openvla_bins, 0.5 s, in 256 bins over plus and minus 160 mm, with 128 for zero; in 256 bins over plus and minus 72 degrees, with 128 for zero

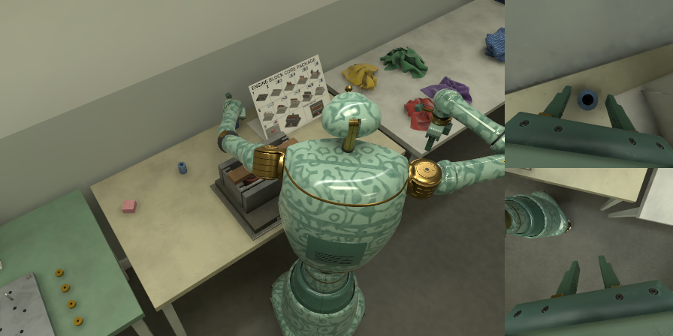R 670 -91 1512, 5 65 76, 52 -67 53, 36. L -88 -251 2027, 1 10 99, 100 -7 0, 64. Base. Camera 2221, -4 -65 -76

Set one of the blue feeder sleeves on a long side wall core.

128 128 128 128 128 128 83 128 135 135 128 128 128 148 128 128 128
